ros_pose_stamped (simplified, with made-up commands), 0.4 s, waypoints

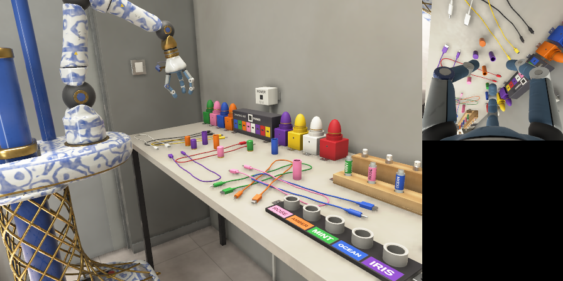R 461 -26 234, 20 0 -98, 98 -2 20, 56, tips 0 -36 147, 31 18 147, -31 18 147. Base. Camera -88 -1195 360, 48 84 -26, 86 -51 -7
pose: {position: {x: 0.4610, y: -0.0264, z: 0.2342}, orientation: {x: 0.711, y: 0.695, z: 0.073, w: 0.072}}
gripper: {position: 0.0562}
thumb: {thumb_x: 0.0000, thumb_y: -0.0357, thumb_z: 0.1470}
index: {index_x: 0.0312, index_y: 0.0184, index_z: 0.1469}
middle: {middle_x: -0.0314, middle_y: 0.0184, middle_z: 0.1469}
base: {forward: 0.0000, left: 0.0000, turn_left: 0.000}

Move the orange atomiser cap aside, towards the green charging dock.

pose: {position: {x: 0.4575, y: -0.0291, z: 0.0705}, orientation: {x: 0.714, y: 0.701, z: 0.001, w: 0.002}}
gripper: {position: 0.0558}
thumb: {thumb_x: 0.0000, thumb_y: -0.0356, thumb_z: 0.1470}
index: {index_x: 0.0315, index_y: 0.0188, index_z: 0.1468}
middle: {middle_x: -0.0317, middle_y: 0.0188, middle_z: 0.1468}
base: {forward: 0.0000, left: -0.0001, turn_left: 0.000}
